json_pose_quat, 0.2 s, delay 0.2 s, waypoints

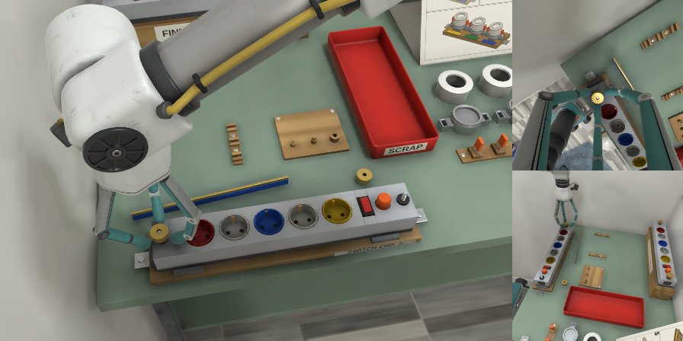R 475 185 72, 0 -1 -100, 41 -91 1, 31, tips 0 -22 199, 19 11 200, -19 11 199. Camera 125 138 645, 58 -14 -80, -27 -96 -2
{"arm": {"position": [0.475, 0.185, 0.072], "rotation": [0.003, 0.978, 0.209, 0.001], "gripper": 0.031, "thumb": [0.000, -0.022, 0.199], "index": [0.019, 0.011, 0.200], "middle": [-0.019, 0.011, 0.199]}}

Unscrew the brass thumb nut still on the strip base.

{"arm": {"position": [0.476, 0.184, 0.072], "rotation": [0.002, 0.976, 0.219, 0.000], "gripper": 0.018, "thumb": [0.000, -0.016, 0.199], "index": [0.012, 0.007, 0.200], "middle": [-0.014, 0.008, 0.199]}}
